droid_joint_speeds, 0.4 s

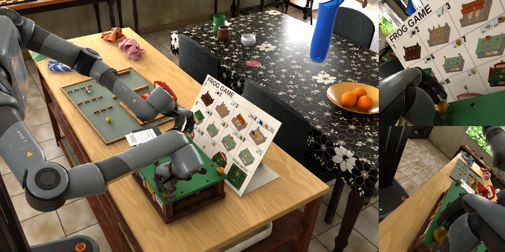R joints 24 58 -29 91 99 -84 -86, 495 -298 132, 0 0 -100, -26 96 0, 32, tips 16 23 123, 26 71 125, 6 71 125, -13 40 67. L joints 55 12 -70 68 21 -88 106, 636 -11 132, 0 -1 -100, -80 -60 0, 32, tips 16 -23 123, 26 -71 124, 6 -71 124, -13 -40 67. Torso joints 768. Base. Camera 327 -1125 983, 23 78 -58, 96 -29 -1

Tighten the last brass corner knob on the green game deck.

[0.18, -0.10, -0.11, -0.17, -0.01, -0.29, -0.40, 0.67, 0.000, 0.000, 0.000, 0.000, 0.000, 0.000, 0.000, 0.000, 0.000, 0.000, 0.000, 0.000, 0.42, -0.67, 0.00, -1.23, 0.54, -0.33, 0.90, 0.66, 0.000, 0.000, 0.000, 0.000, 0.000, 0.000, 0.000, 0.000, 0.000, 0.000, 0.000, 0.000, -0.002, 0.000, 0.000, 0.000]
